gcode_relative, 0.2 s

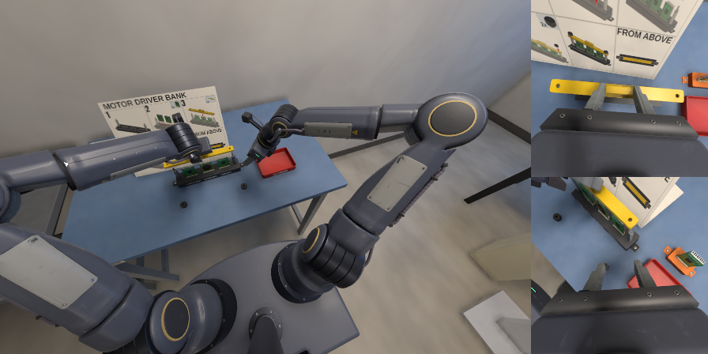R 458 -119 147, 34 40 -85, 76 -65 0, 53. L 540 56 147, 58 0 -82, 0 -100 0, 49. Base. Camera 40 -26 646, 52 -19 -83, -35 -94 0

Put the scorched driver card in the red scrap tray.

T1 G91 G1 X14.7 Y27.6 Z-0.3 A0.3 B-0.3 C-7.9 S52.6
T2 G91 G1 X-3.8 Y36.1 Z10.2 A0.0 B0.0 C0.0 S39.5
